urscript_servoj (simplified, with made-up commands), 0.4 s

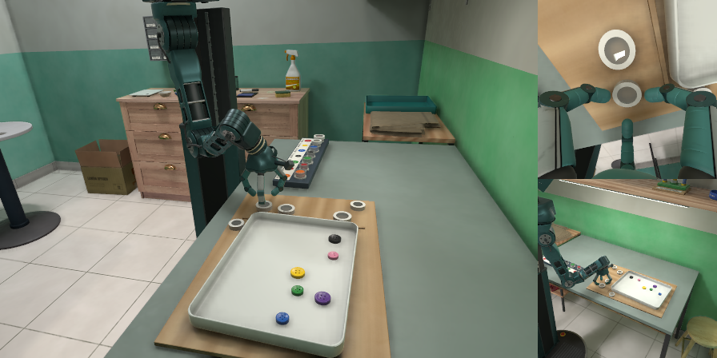R joints -45 11 111 43 -110 116, 279 294 45, 0 0 -100, 62 -79 0, 54, tips 0 -35 140, 31 18 141, -31 18 141. Torso joints 749. Base. Camera 1164 508 509, -89 -20 -41, -20 98 -4
servoj([-0.7768, 0.1918, 1.9342, 0.7467, -1.9217, 2.0258])
rq_move(162)
set_thumb([0.000, -0.035, 0.140])
set_index([0.031, 0.018, 0.141])
set_middle([-0.031, 0.018, 0.141])
set_torso([0.749])
set_base([0.000, 0.000, 0.0000])

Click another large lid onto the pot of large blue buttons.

servoj([-0.7796, 0.1862, 1.9281, 0.7402, -1.9104, 2.0172])
rq_move(161)
